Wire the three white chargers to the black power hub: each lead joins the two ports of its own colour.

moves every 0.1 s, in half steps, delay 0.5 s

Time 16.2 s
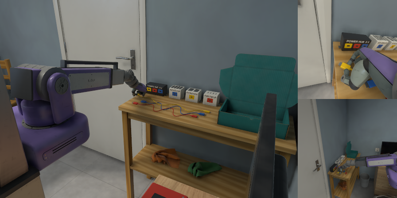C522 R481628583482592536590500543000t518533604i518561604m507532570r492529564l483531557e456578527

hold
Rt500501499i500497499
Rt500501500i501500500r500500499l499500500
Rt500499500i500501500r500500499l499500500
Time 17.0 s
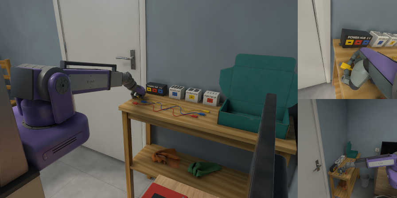C522 R480631584483592537591500541000t518533604i518563605m507532570r492529564l482531557e455581528

Rt500494500i499505500m500501508r500500503l500500502
Rt500496499m500502509r499502510l500500508
Rt500499499m500502509l500500508
Rm499503508r499502508l500501509
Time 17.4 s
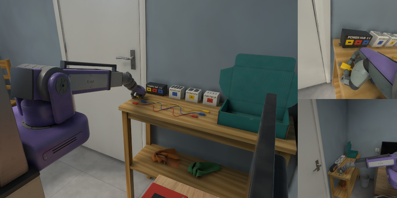C522 R480631584483592537591500541002t518531604i518564605m507532571r492529565l483531557e455581528

Rm499502507r500501505l500502507
Rr500501503
hold
Ri499501500l500500502
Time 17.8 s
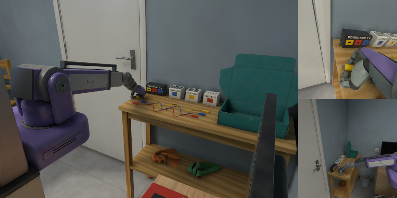C522 R480631584483592537591500541011t518526604i518569605m507534579r492530573l482531563e455581528

Rm500501501
Rl500500501
hold
R501492499i500499500
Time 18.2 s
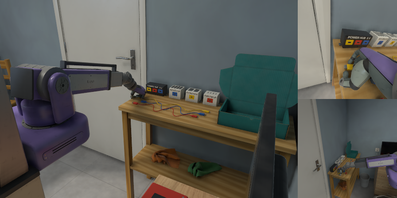C522 R480631584483592537591500541012t518526604i518569605m506536586r492531578l482532569e455581528

R503480494
R507470490500494500500
R510470484500488500500
R514474477501482501500
R518480470501478501500
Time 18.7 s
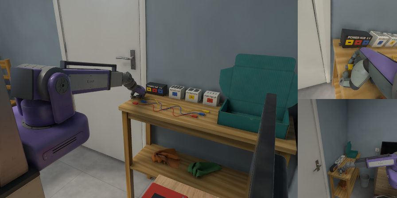C522 R480631584483592537591500541012t518526604i517570605m506536587r492532578l482532570e455580528

R525484463500474500500
R528488458500470500500
R531490452501466501500
R535490448501464501500
